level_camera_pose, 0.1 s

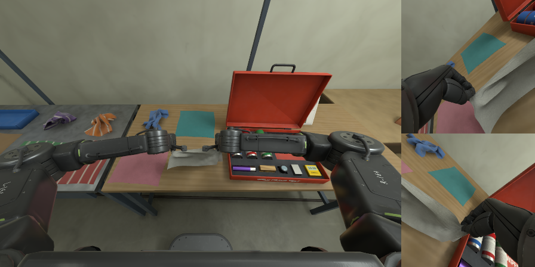R 79 502 348, 0 100 0, -2 0 100, 0, tips 12 34 104, 19 42 105, 4 41 105, -11 38 102, -24 40 92. L -122 502 346, 0 100 0, 2 0 -100, 0, tips 17 -39 102, 17 -45 106, 4 -32 102, -10 -39 102, -23 -40 92. Base. Head 0 49. Camera 642, 0 75 66, 100 0 0
R520626337500600500498500600000t500500500i500500500m500500500r500500500l500500500 L469626336500600500502500400000t500500500i500500500m500500500r500500500l500500500 B500500500 E500500

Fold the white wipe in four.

R520625337500600500498500600000t506535479i496478488m501490494l500501500 L469625336500600499502499400000t498488494i499514494 E501500
